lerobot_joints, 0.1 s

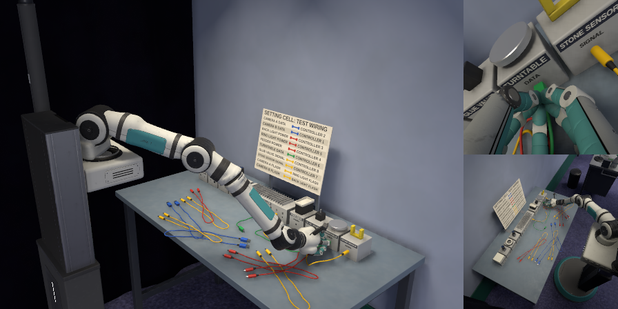R joints 48 98 43 105 46 44, 714 -462 863, 91 3 -42, -42 1 -91, 4, tips 0 -9 145, 10 -4 146, 8 8 147, -7 7 146, -10 -4 146. Torso joints 878. Base. Camera -459 -1376 1748, 59 73 -34, 78 -62 0
{"j1.pos": 47.7, "j2.pos": 97.8, "j3.pos": 42.7, "j4.pos": 105.3, "j5.pos": 45.6, "j6.pos": 43.8, "grip.pos": 3, "thumb_x.pos": 0.0, "thumb_y.pos": -9.0, "thumb_z.pos": 144.9, "index_x.pos": 10.2, "index_y.pos": -3.7, "index_z.pos": 145.8, "middle_x.pos": 8.5, "middle_y.pos": 7.5, "middle_z.pos": 146.6, "ring_x.pos": -7.2, "ring_y.pos": 7.3, "ring_z.pos": 146.4, "little_x.pos": -9.9, "little_y.pos": -3.6, "little_z.pos": 146.1, "t1.pos": 877.8, "forward.pos": 0.0, "left.pos": 0.0, "turn_left.pos": 0.0}

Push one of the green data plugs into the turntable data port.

{"j1.pos": 47.8, "j2.pos": 97.7, "j3.pos": 43.0, "j4.pos": 105.3, "j5.pos": 45.6, "j6.pos": 43.7, "grip.pos": 0, "thumb_x.pos": 0.0, "thumb_y.pos": -2.4, "thumb_z.pos": 141.1, "index_x.pos": -2.8, "index_y.pos": 1.2, "index_z.pos": 137.8, "middle_x.pos": -2.7, "middle_y.pos": -3.3, "middle_z.pos": 137.5, "ring_x.pos": 3.2, "ring_y.pos": -3.6, "ring_z.pos": 137.5, "little_x.pos": 2.7, "little_y.pos": 0.5, "little_z.pos": 138.2, "t1.pos": 877.8, "forward.pos": -0.1, "left.pos": 0.0, "turn_left.pos": 0.0}
